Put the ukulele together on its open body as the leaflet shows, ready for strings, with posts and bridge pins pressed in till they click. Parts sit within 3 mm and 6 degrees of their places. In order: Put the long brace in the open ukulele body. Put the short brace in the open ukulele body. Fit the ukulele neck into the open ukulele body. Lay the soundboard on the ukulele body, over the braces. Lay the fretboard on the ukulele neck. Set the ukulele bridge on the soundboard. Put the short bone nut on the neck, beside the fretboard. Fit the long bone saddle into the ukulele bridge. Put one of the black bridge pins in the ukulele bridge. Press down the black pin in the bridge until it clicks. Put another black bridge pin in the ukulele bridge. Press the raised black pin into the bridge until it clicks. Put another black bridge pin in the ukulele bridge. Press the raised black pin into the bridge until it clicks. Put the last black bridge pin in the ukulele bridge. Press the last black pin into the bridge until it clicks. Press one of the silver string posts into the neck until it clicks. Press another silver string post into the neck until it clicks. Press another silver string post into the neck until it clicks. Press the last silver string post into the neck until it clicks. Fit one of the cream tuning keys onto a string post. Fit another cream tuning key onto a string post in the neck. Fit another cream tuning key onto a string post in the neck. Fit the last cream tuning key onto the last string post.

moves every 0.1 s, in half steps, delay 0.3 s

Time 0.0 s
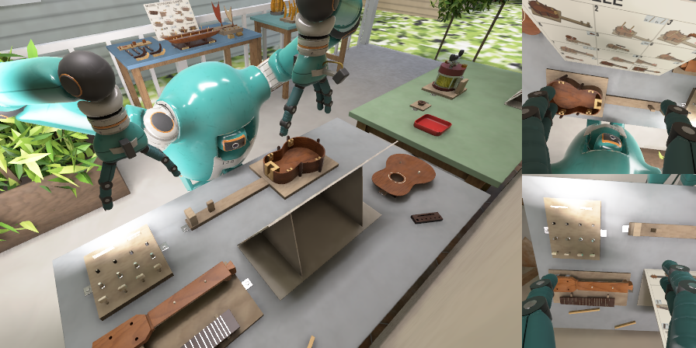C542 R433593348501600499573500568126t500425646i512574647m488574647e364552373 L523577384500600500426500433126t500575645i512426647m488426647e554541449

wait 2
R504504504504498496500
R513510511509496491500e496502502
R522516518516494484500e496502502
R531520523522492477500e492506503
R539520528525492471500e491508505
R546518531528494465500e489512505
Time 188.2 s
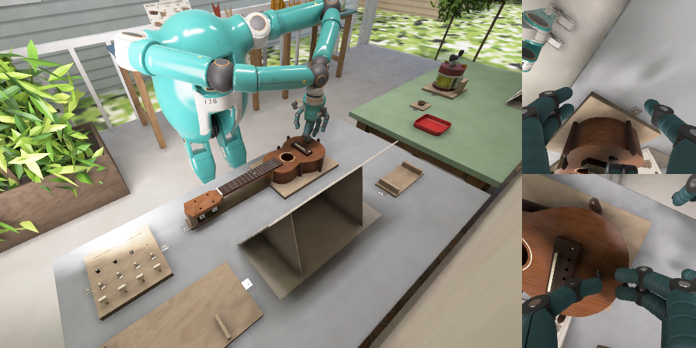C542 R543638451501600500549500587013t500484630i512514631m488514631e468574443 L547645480491596472595500468090t500554645i512447647m488447647e570555560

R500508500
R500516498
R500518498
R500512498500500498500
R500510500
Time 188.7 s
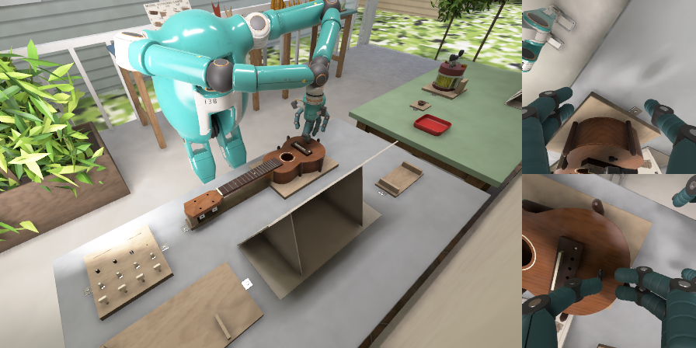C542 R543638451500600500549500587013t500484630i512514631m488514631e468574442 L547645480491596472595500468090t500554645i512447647m488447647e570555560

R500508500
hold
hold
R502502504
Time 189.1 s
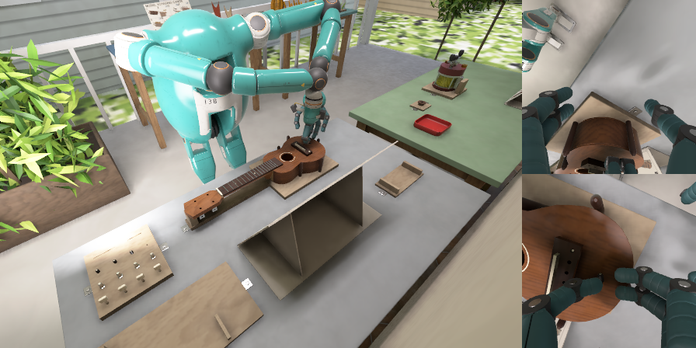C542 R543641450501600500549500587013t500484630i512514631m488514631e468576442 L547645480491596472595500468090t500554645i512447647m488447647e570555560

R505502507
R505502509t500501500
R505500509
R505500509
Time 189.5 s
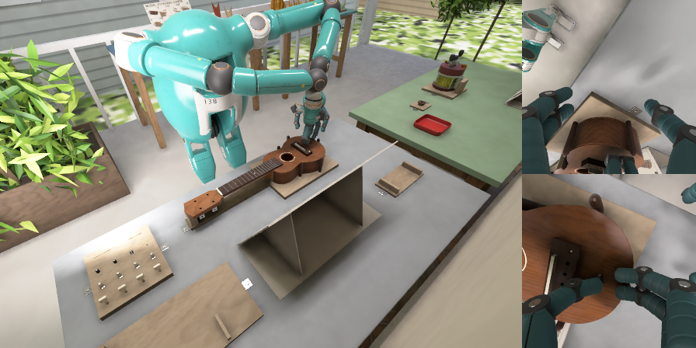C542 R543641451501600500549500587013t500484630i512514631m488514631e468576442 L547645480491596472595500468090t500554645i512447647m488447647e570555560

R505502509
R505502509t500499500
R505500507
R502500504
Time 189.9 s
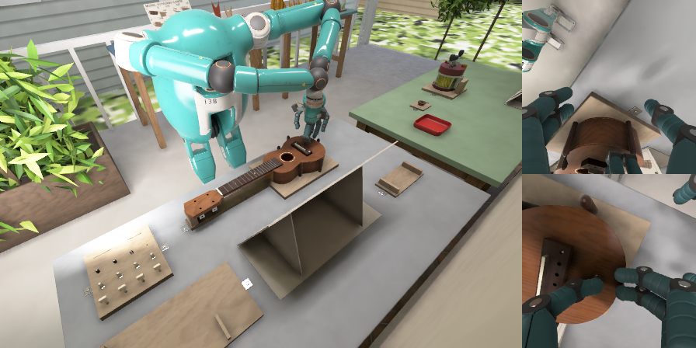C542 R544641453501600500549500587012t500485629i512514631m488514631e469576445 L547645480491596472595500468090t500554645i512447647m488447647e570555560

hold
R500492498
R500484496
R497480494
